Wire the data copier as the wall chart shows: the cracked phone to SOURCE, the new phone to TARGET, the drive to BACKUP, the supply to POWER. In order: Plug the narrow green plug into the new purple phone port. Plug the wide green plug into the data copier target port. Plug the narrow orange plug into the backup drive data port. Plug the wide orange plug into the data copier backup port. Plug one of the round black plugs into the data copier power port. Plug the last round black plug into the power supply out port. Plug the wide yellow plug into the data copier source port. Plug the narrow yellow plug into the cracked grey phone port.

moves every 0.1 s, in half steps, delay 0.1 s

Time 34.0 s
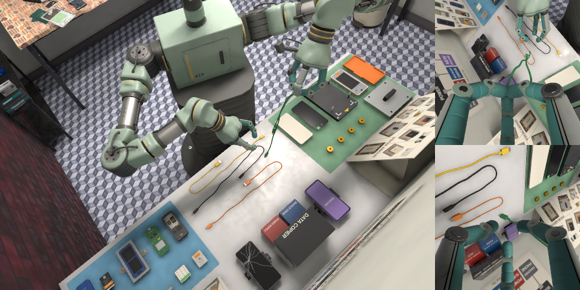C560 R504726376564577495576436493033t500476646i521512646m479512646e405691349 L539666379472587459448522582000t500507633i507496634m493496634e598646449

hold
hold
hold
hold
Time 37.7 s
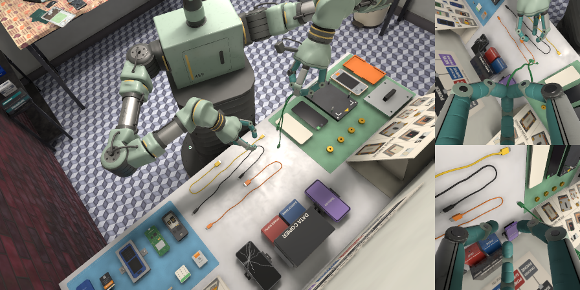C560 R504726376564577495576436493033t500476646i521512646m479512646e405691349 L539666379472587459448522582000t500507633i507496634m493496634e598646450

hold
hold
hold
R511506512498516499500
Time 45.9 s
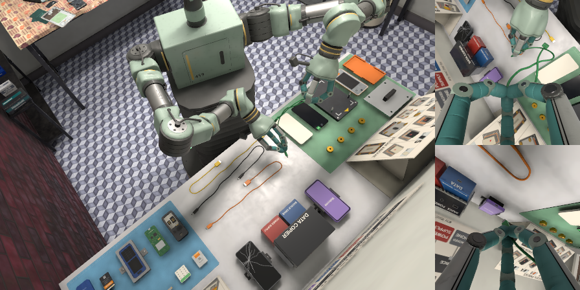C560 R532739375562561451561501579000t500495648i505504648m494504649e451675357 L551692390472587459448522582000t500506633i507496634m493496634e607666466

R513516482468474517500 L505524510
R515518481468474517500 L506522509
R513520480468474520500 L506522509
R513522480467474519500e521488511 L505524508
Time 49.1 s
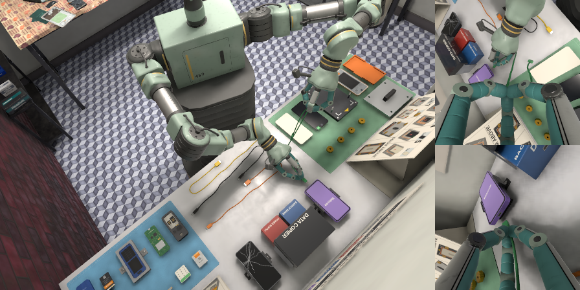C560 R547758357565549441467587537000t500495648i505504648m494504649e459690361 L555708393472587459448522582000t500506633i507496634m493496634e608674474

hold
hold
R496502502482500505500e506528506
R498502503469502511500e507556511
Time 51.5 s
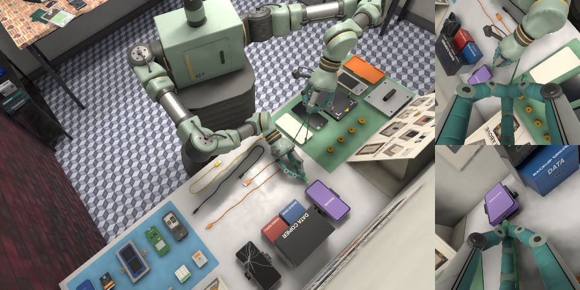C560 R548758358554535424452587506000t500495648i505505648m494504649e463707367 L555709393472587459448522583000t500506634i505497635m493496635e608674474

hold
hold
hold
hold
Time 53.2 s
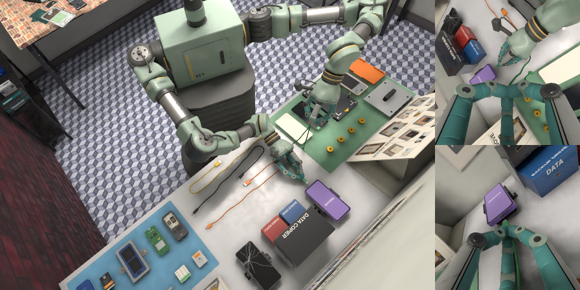C560 R548759357555532423452588503000t500495648i505505648m494504649e463709367 L556713385472587459448522583000t500506634i505496635m493495635e608675467

Rt500511494i486490491m515491491
Rt500508495i489492493m512493493
Rt500508496i490492494
hold
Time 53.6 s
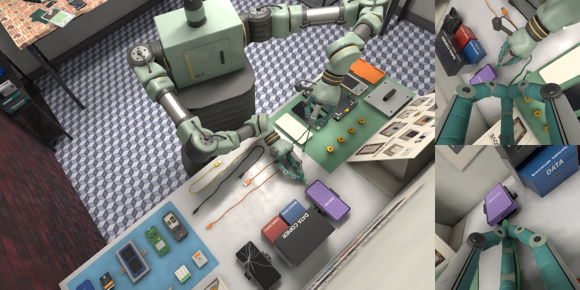C560 R548759357555532423453588503000t500495648i505505648m494504649e463709367 L556714384472587459448522582000t500506634i505496635m493495634e608676467

Rt500510495i488492492m513492492
Rm514492491
Rt500511494i486491491m515491491
Rt500509495i490493493m512493493
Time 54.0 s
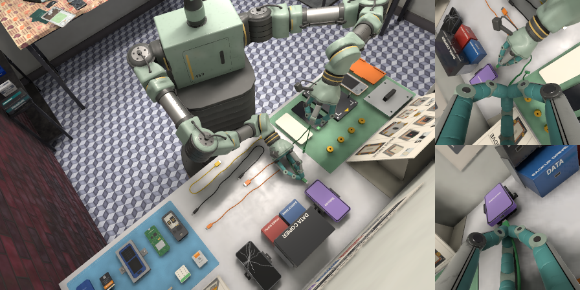C560 R548759357555532423453588503000t500495648i505504648m494504649e463709367 L556714384472587459448522582000t500506634i505496635m493495634e608676467

Rt500509496i490493494
hold
Rt500509495i489492493
Rt500510495i487491492m514492492
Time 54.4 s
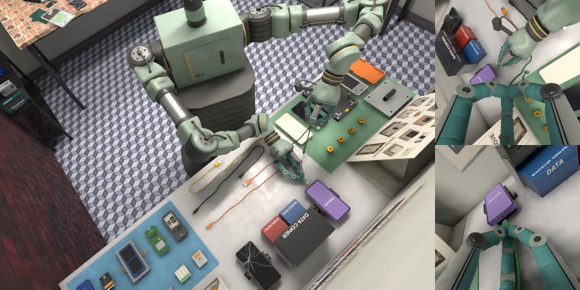C560 R548759357555532423453588503000t500495648i505505648m494504649e463709367 L556714384472587459448522582000t500506634i505496635m493495634e608676467

Rt500511494i486491491m515491491
Rt500508496i490492494m512493493
R500496500496502502500
R504496498492502505500e506512509
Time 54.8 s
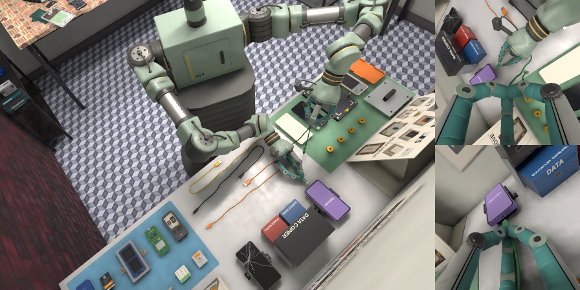C560 R548759357555532423453588503000t500495648i505505648m494504649e463709367 L556714384472587459448522582000t500506634i505496635m493495634e608676467

R507496497492502505500t500509495i488492492m513492492
R506496494492502505500t500510494i487491491m514492491e502522508
R504496493t500511494i486491491m515491490
R502498494t500509496i490493494m512493493
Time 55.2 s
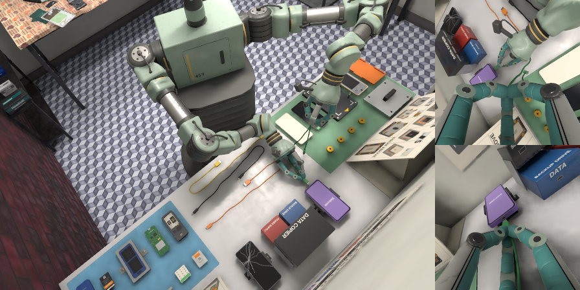C560 R549759356554530421450587500000t500495648i505504648m494504649e464711368 L556714384472587459448522582000t500506634i505496635m493495634e608676467

R502496494
R503496495
R503496495
Ri489492493
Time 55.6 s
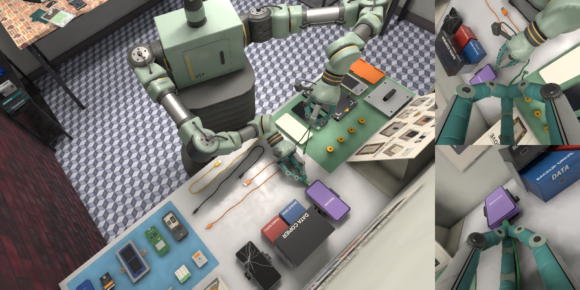C560 R550759355553530421450586499000t500495648i505505648m494504649e464712368 L556714384472587459448522582000t500506634i505496635m493495634e608676467

Rt500510495i488491492m513492492 L497498501
Rt500511494i487491491m514491491
Ri486490490m515491490
Rt500512493i485490490m517490489
R500496496t500513493i484489489
R503496495t500514492i483488488m519489488
R505496492i482488487m520488487
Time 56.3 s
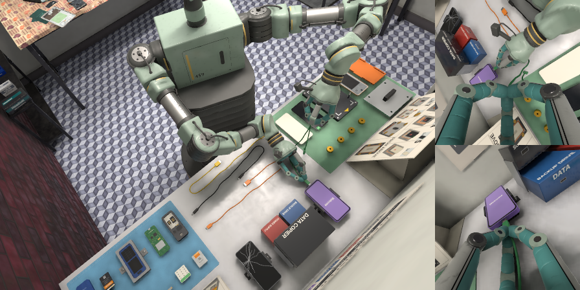C560 R550759355553530421449586499000t500496648i505505648m494504649e464711369 L556714384472587459448522582000t500506634i505496635m493495634e608676467

R506494490t500515491i481487486m521488486
hold
Rt500510494i486490491m515491490
Rt500507496i490492493m511492493
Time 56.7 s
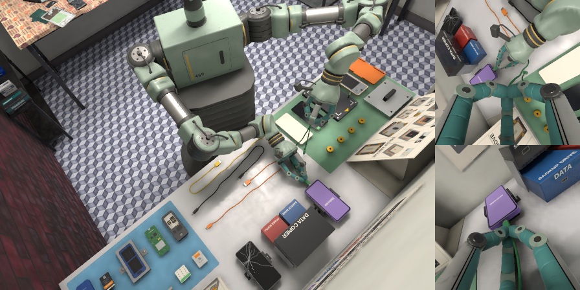C560 R550759355553531421449586499000t500496647i505505648m494504649e464711369 L556713385472587459448522582000t500506634i505496635m493495634e608676467

hold
hold
R505494489t500508496
R504494486
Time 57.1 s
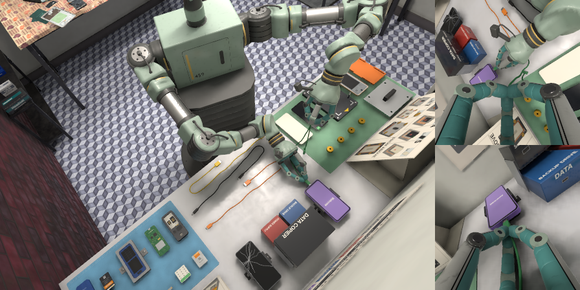C560 R551759355553531421449586499000t500495647i506505648m494505648e465711369 L556714385472587459448522582000t500506634i505496635m493495634e608676467

R505492484m512492493
R505492482t500509496i488491493m513491493
Rt500510495i487490492m514491492
Ri485489491m516490491
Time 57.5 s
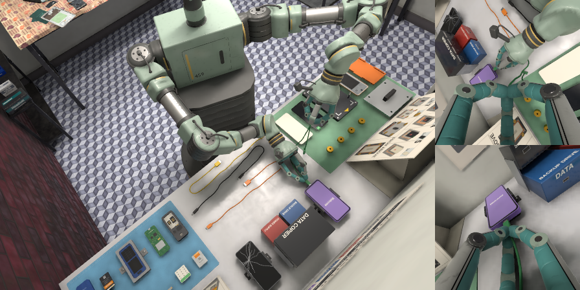C560 R551759355553531421449586500000t500496647i506506648m493505648e465711369 L556713385472587459448522582000t500506634i505496635m493495634e608676467

Rt500511494i484489490m517489490
Ri483488489m518489489
Rt500512493i482487488m519488488
Rt500513492i481486487m520487487
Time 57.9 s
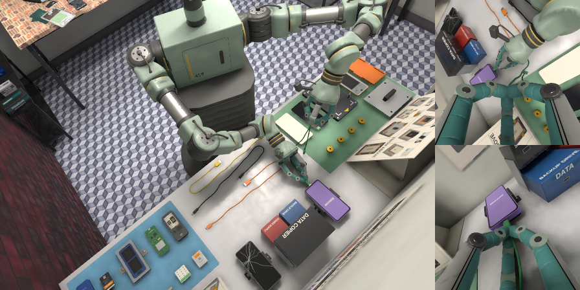C560 R551759355553531421449586500000t500497647i506506649m493505649e465711369 L556714385472587459448522582000t500506634i505496635m493495634e608676467

Rt500514492i480486486m521487486
R505492482t500515491i479485485m522486485
R505490482i478485484m523485484
R505490482t500516491
R505490484t500516490i478484483m524484482
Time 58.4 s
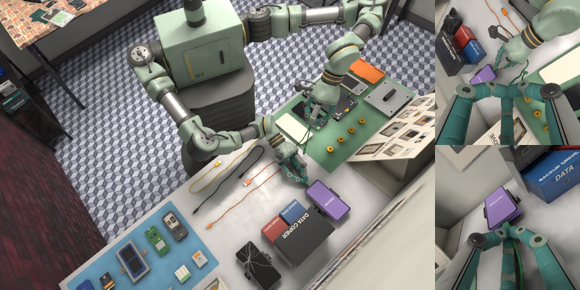C560 R551759354553531421449586500000t500497647i505506648m494506649e465710368 L556714384472587459448522582000t500506634i505496635m493495634e608676467

R503490483t500517490i477483482m525484481
Rt500517489i476482481m526483480
Rt500518488i475482479m527482479
Rt500519488i474481479m528482478
Rt500519487i473481477m529481477
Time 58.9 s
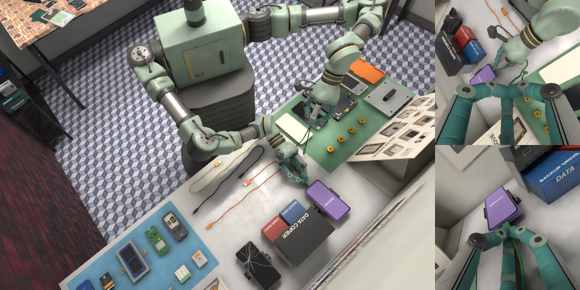C560 R551758353553531421449586500000t500498646i505507648m494506649e464710368 L556714385472587459448522582000t500506634i505496635m493495634e608676467

R503492488t500520486i472480476m530481475
R500494496t500521486i471480475
R496498502m531480474
R497498505t500513490i479484482m523485481
Rt500499497i495493493m507494493
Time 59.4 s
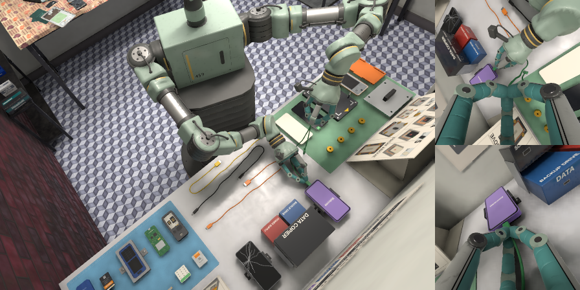C560 R551758354553531421449586499000t500498646i505506648m494505649e464710368 L556714384472587459448522582000t500506634i505496635m493495634e608676467

Rt500489500i506500498m495501498
R498496503t500489501i508502499m493503499
Ri508503500m493504499
hold
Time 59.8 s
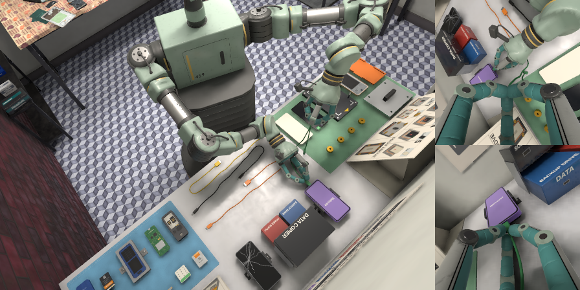C560 R551758354553530421450586499009t500487646i510506646m489506647e464711369 L556714384472587459448522582000t500506634i505496635m493495634e608676467

Rt500499500i502501500m499501500
R496496502t500498500i502501500m498502501
R494488506i501501500
R493480507m498502500
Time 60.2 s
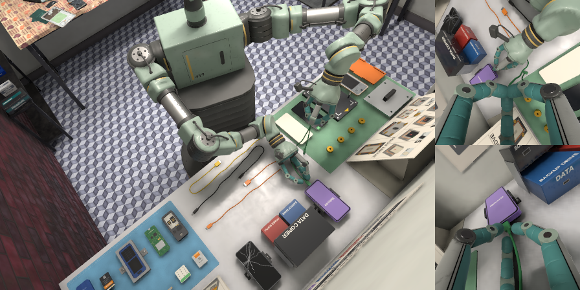C560 R551758354553530421450586499016t500484647i514508646m486507647e464711369 L556714384472587459448522582000t500506634i505496635m493495634e608676467

R493480507e508478498
Re519462500
Rt500497500i503501500m498501500e524458503
R493486507t500492500i506504500m494503500
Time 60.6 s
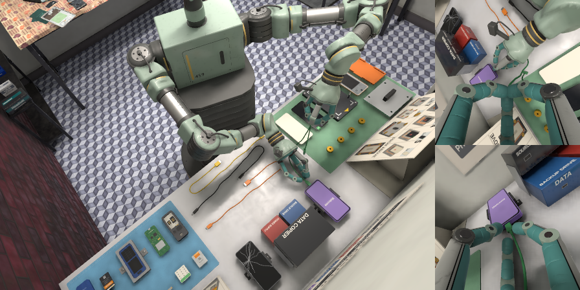C560 R550756355553530421450586499018t500483647i515509647m485509646e465708368 L556714384472587459448522582000t500506634i505496635m493495634e608676467

R487474513
R482464517
R480460520501502498500i502501500
R477460526510504492500 L496494502
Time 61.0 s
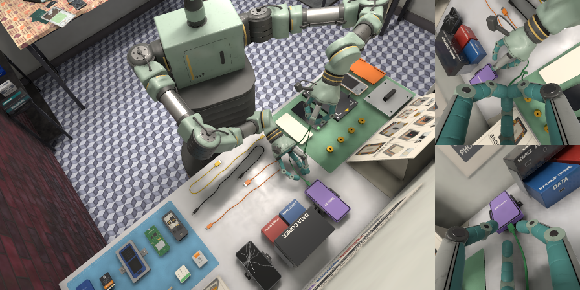C560 R548752357553530421450586499032t500476647i520512647m479512646e466704367 L556714384472587459448522582000t500506634i505496635m493495634e608676467

R471462534522508483500 L497492505
R469464537531512477500 L496488507
R466466538535514475500 L494484510
R468466536533514474500 L493480512
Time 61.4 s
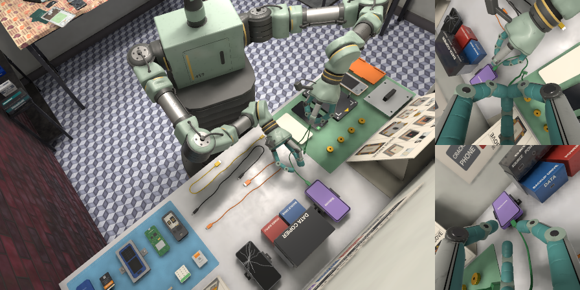C560 R544746363552536423459590514032t500476647i521512647m479512646e462705365 L556713385472587459448522582000t500506634i505496635m493495634e608675467

R468468536533514474500 L493476515
R470470536533516474500 L492474516
R471470534533516474500 L492474516
R472472532535516475500e487532506 L493478515
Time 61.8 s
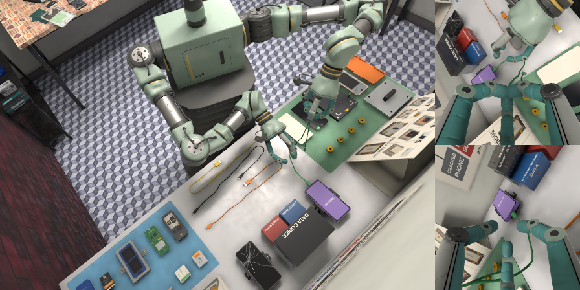C560 R538741369552544426476590536032t500476647i521512647m479512646e457712364 L555709387472587459448522582000t500506634i505496635m493495634e608674469

R472474530535516475500e489530507 L493480512
R475474529534516476500e493532512 L494484510
R476476530532518475500e494544517 L495488508
R479476529532518475500e498544522 L497490505
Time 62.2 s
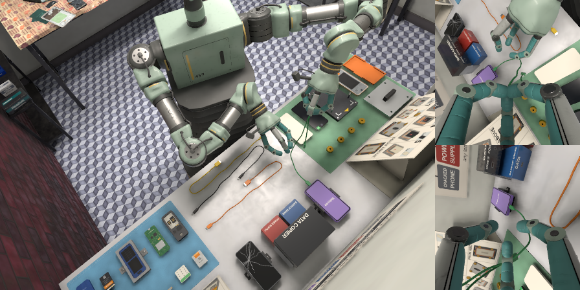C560 R534737374552551432493582557032t500476647i521512647m479512646e455718366 L554706389472587459448522582000t500506634i505496635m493495634e608673469

R479478529534518476500e501544524
R480480528534518476500
R481482526534520476500e505526518
R484482525534520476500e507494500
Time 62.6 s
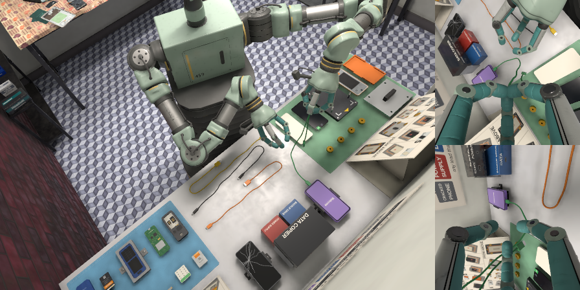C560 R531734379553558437512568572032t500476647i521512647m479512646e454727370 L554705390472587459448522582000t500506634i505496635m493495634e608673470

R485482524533520478500e507456478
R485484524534520479500e504432464
R486486522534520479500e500422462
R488488523534522479500e500426467
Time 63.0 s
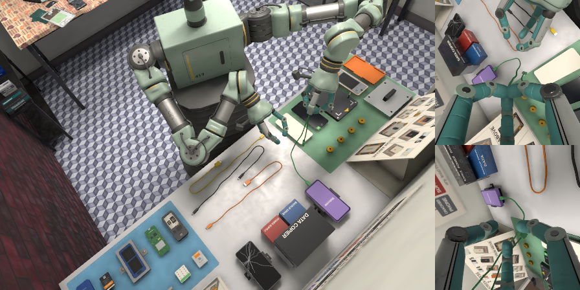C560 R528731383554563444530549582032t500476647i521512647m479512646e455722368 L554705390472587459448522582000t500506634i505496635m493495634e608673470

R489488521534522479500e496428469
R492490521536522480500e496434476
R493492519536520480500e490450479
R494494517535520482500e490480489
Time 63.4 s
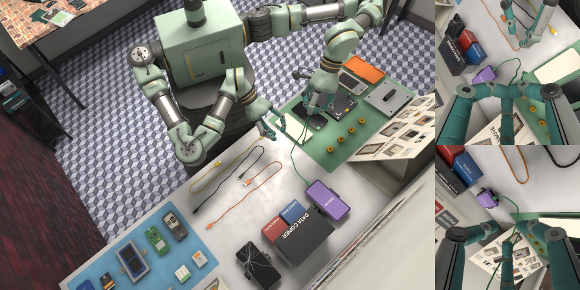C560 R527730387555568450546526585032t500476647i521512647m479512646e455708362 L554705390472587459448522582000t500506634i505496635m493495634e608673470

R493496515535522482500e487506494
R495496516535522482500e490520501
R496498514535522482500e487524501
R499500513534522484500e489528502
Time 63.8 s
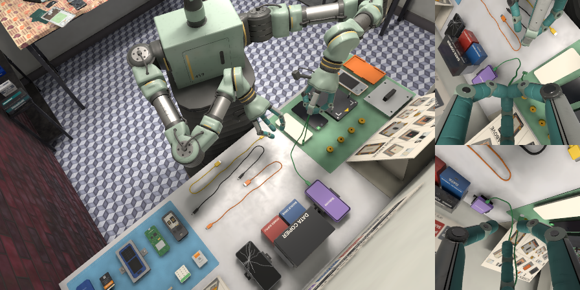C560 R527730390556571458559501581032t500476647i521512647m479512646e453706360 L554705390472587459448522582000t500506634i505496635m493495634e608673470

R498500511536524485500e488530504
R499500509536524485500
R500500507536524485500
R500500507536522485500
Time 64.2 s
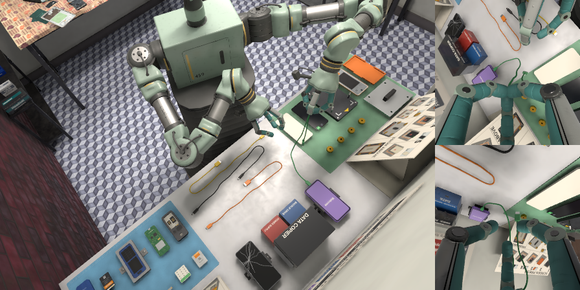C560 R527731391558574466569478569032t500476647i521512647m479512646e452710361 L554705390472587459448522582000t500506634i505496635m493495634e608673470

R501500506535522486500
R501500506535524486500
R502502504536524488500
R502502504536524488500e488538511
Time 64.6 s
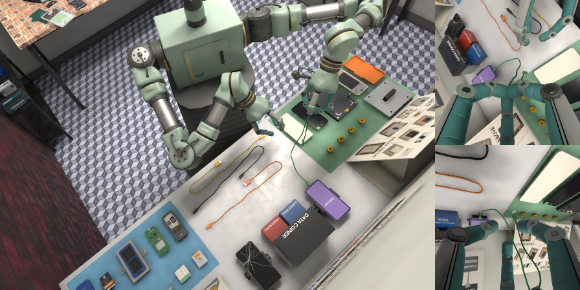C560 R528731393560576474575459552032t500476647i521512647m479512646e449715361 L554705390472587459448522582000t500506634i505496635m493495634e608673470

R502502504535524489500
R500502504535524489500
R501502503537524490500
R499504502537524490500
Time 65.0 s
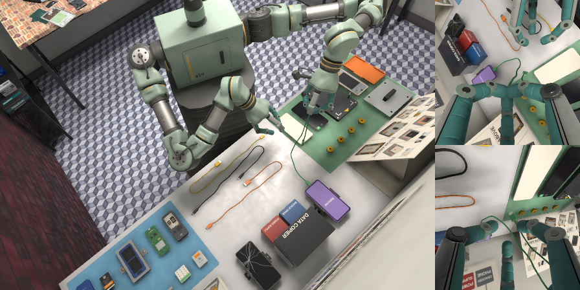C560 R528732393562577483578444529032t500476647i521512647m479512646e447720363 L554705390472587459448522582000t500506634i505496635m493495634e608673470

R499502502538524493500
R499504502538524493500
R499502502535524494500e488532511
R499502502525518494500
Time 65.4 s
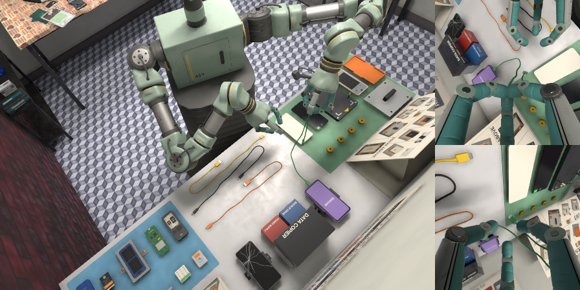C560 R529733393563577491578437503032t500476647i521512647m479512646e444724364 L554705390472587459448522582000t500506634i505496635m493495634e608673470

hold
hold
hold
R521512492497504498500
R546526484492508497500
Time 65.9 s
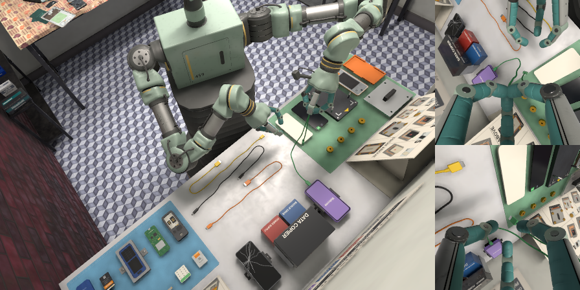C560 R529734394564577494576436493032t500476647i521512647m479512646e443728365 L554705390472587459448522582000t500506634i505496635m493495634e608673470

R564538477489512495500
R566538478489512495500
R561534479492510495500
R555528485495506497500
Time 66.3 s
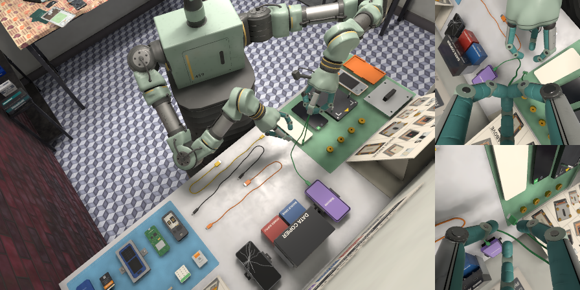C560 R539740390565575486575434492032t500476647i521512647m479512646e448733371 L554705390472587459448522582000t500506634i505496635m493495634e608673470

R547522489497504498500
R543518492
R538512493
R531508496
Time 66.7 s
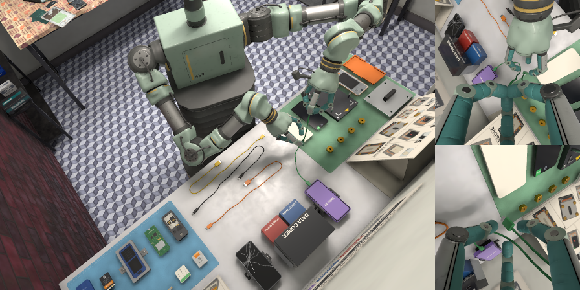C560 R548745387565574482574433491032t500476647i521512647m479512646e453736376 L554705390472587459448522582000t500506634i505496635m493495634e608673470

R518502497
Lm516510486
hold
hold
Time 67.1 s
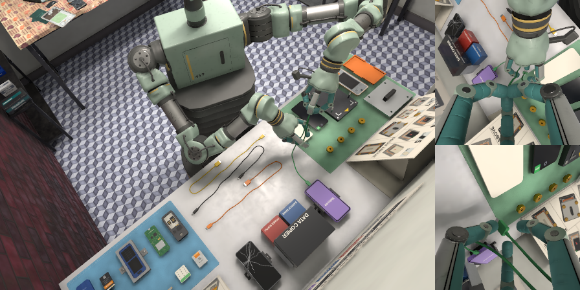C560 R553746386565574482574433491032t500476647i521512647m479512646e456736377 L554705390472587459448522582000t500506634i505496635m493495634e608673470

hold
hold
hold
R496494502
R494492501t500505500i497498500m503498500
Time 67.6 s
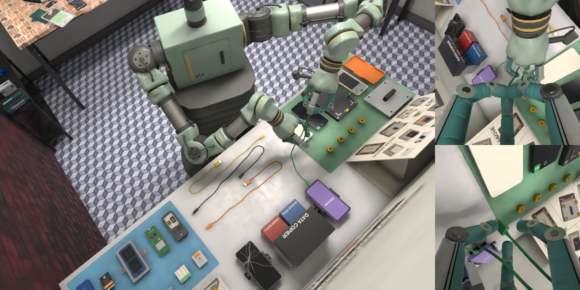C560 R553746386565574482574433491032t500476647i521512647m479512646e456736377 L554705390472587459448522582000t500506634i505496635m493495634e608673470

Rt500506500i496497500m504498500
R497494501m504498500
Rt500506500i496497500m504498500
Rt500506500i495498500m504498500
